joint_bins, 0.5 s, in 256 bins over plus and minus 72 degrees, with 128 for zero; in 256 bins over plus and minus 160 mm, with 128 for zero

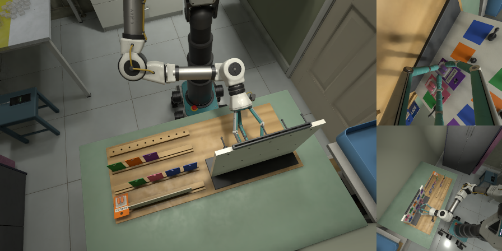R joints 39 19 -92 102 -18 -76 88, 570 99 81, 81 14 -56, 55 10 83, 27, tips 0 -9 200, 22 12 201, -22 12 201. Torso joints 456. Base. Camera 851 -149 889, -44 3 -90, 13 99 -4

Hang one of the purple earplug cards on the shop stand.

128 128 128 128 128 128 128 47 128 128 128 134 131 128 122 131 128 128 128 128 128
